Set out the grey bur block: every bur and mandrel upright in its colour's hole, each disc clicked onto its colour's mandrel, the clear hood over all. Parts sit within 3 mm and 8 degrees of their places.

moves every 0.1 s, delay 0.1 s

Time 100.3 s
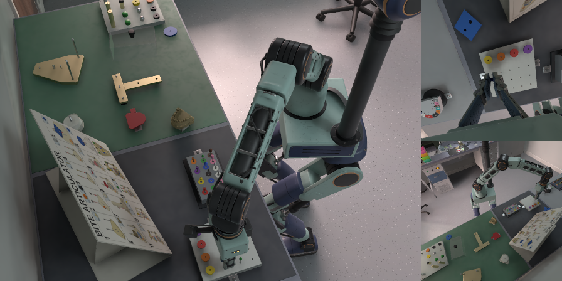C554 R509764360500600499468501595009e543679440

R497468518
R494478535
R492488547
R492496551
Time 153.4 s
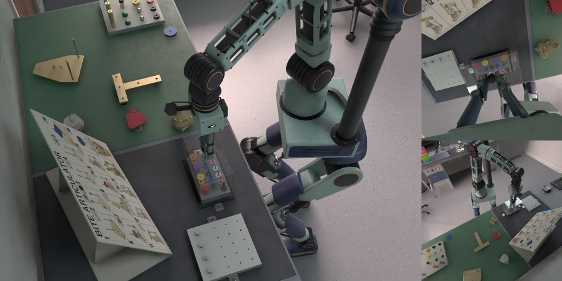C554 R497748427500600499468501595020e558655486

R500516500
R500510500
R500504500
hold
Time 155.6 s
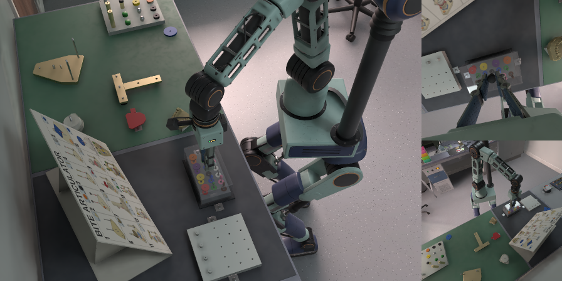C554 R497759427500600500468500595020e555656483

hold
hold
hold
hold
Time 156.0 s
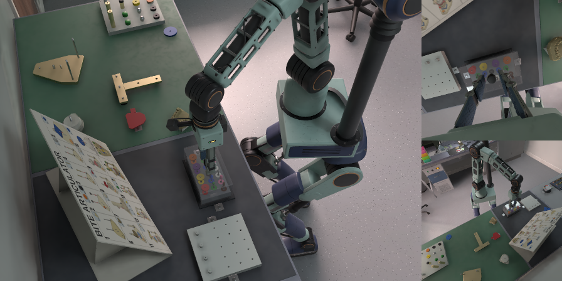C554 R497759427500600501468499595046e554656483

hold
R500499500
R500494500
R500487500
R501477500
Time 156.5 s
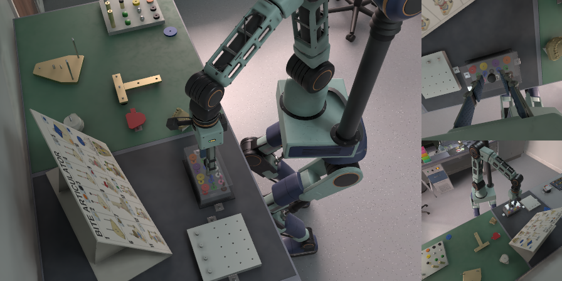C554 R497756427500600501468499595046e555655483

R503470501
R506468502
R510470503
R510478503
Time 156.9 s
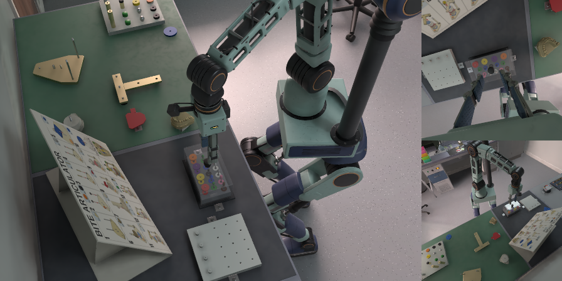C554 R499743427500600501468499595046e560654487

R508485502
R504493501
hold
hold
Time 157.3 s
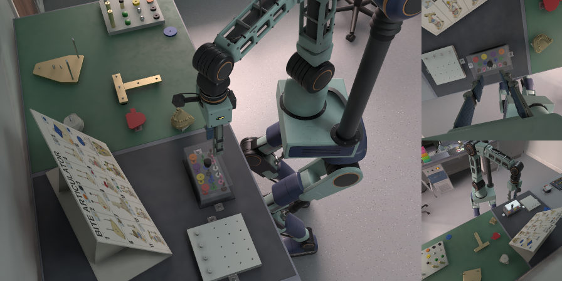C554 R502739428500600501468499595046e563654488

hold
hold
hold
hold
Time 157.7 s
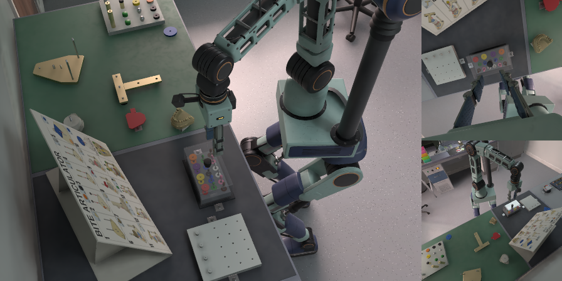C554 R502739428500600501468499595046e563654488

hold
hold
hold
hold
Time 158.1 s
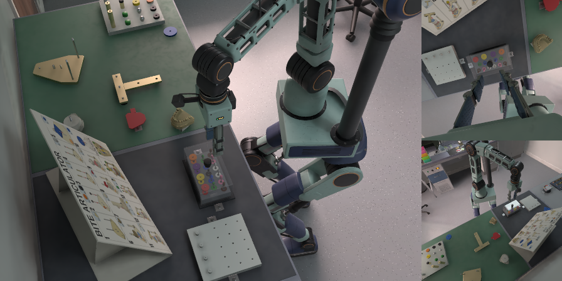C554 R501739428500600501468499595046e563654488

done
